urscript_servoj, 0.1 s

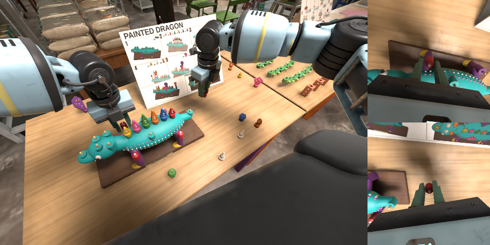R joints 125 43 -102 85 94 -83 19, 581 -279 88, -1 -1 -100, 38 -92 1, 19. L joints 134 14 -114 86 -75 71 74, 537 47 85, 0 0 -100, 12 -99 0, 27. Torso joints 365. Base. Camera 197 -29 478, 56 -24 -80, -39 -92 0
servoj([2.1896, 0.7500, -1.7759, 1.4901, 1.6486, -1.4461, 0.3375]) # right
rq_move(210) # right
servoj([2.3400, 0.2450, -1.9840, 1.5058, -1.3003, 1.2401, 1.2914]) # left
rq_move(193) # left
set_torso([0.365])
set_base([0.000, 0.000, 0.0000])

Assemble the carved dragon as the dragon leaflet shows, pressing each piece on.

servoj([2.1997, 0.6443, -1.7373, 1.5140, 1.6577, -1.4817, 0.4930]) # right
rq_move(255) # right
servoj([2.3519, 0.2494, -1.9758, 1.5084, -1.2916, 1.2521, 1.2889]) # left
set_base([0.000, 0.000, 0.0001])
